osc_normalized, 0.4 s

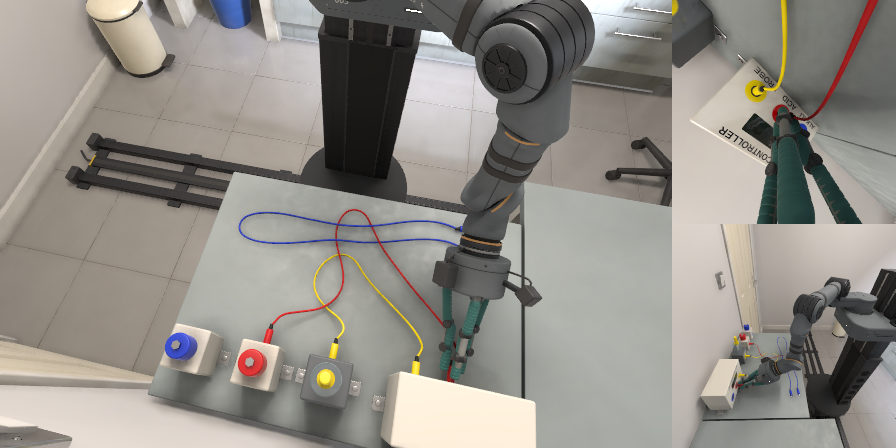R 681 290 55, 84 3 -55, -54 -2 -84, 15. Base. Camera 769 105 722, -41 -9 -91, -22 97 0

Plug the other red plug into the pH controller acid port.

[0.093, -0.018, 0.010, -0.003, 0.007, 0.000, 1.00, 0.000, 0.000, 0.000]
